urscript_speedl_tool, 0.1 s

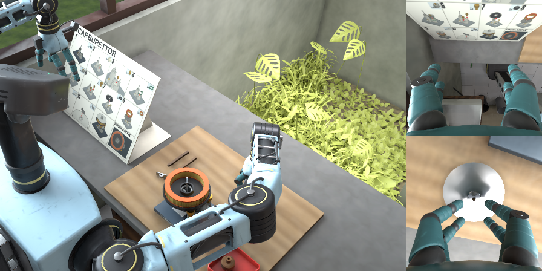R 191 1004 826, 0 100 -1, -88 0 47, 35, tips 19 -26 130, 19 26 131, -19 26 131, -19 -26 131. L -392 779 1078, 0 100 0, 73 0 -69, 112, tips 19 66 131, 19 -66 131, -19 -66 131, -19 66 131. Base. Camera 1054, 3 69 72, 100 -4 0

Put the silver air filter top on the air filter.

speedl(in_tool([-0.002, 0.006, 0.000, 0.00, 0.00, 0.00]), a=5) # right
rq_move(175) # right
set_thumb([0.000, 0.000, 0.000]) # right
set_index([0.000, 0.000, 0.000]) # right
set_middle([0.000, 0.000, 0.000]) # right
set_ring([0.000, 0.000, 0.000]) # right
speedl(in_tool([0.000, 0.000, 0.000, 0.00, 0.00, 0.00]), a=5) # left
rq_move(0) # left
set_thumb([0.000, 0.000, 0.000]) # left
set_index([0.000, 0.000, 0.000]) # left
set_middle([0.000, 0.000, 0.000]) # left
set_ring([0.000, 0.000, 0.000]) # left
set_base([0.000, 0.000, 0.00])
